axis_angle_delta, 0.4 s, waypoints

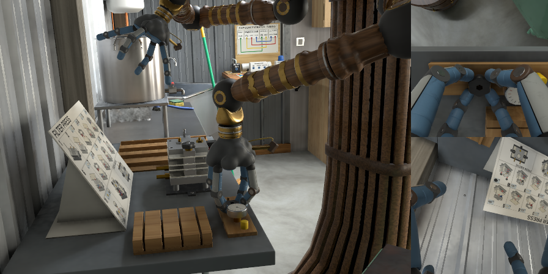R 701 -305 368, 64 -6 -77, 54 75 39, 150, tips 0 -85 179, 146 0 157, 0 85 179, -146 0 157. L 618 201 30, 0 0 -100, -42 91 0, 34, tips 0 26 179, 27 0 179, 0 -28 179, -28 0 179. Base. Camera 1141 1104 484, -43 -86 -25, -89 46 -4

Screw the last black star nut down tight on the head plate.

right position: 0.0 0.0 0.0; gripper: 14.9; thumb: 0.0 0.0 0.0; index: 0.0 0.0 0.0; middle: 0.0 0.0 0.0; ring: -0.1 0.0 0.0
left position: 0.0 0.0 0.2; gripper: 1.7; thumb: 0.0 -1.4 -0.8; index: -2.0 0.0 -1.1; middle: 0.0 1.9 -1.1; ring: 1.9 0.0 -1.1
base: 0.0 0.0 0.0
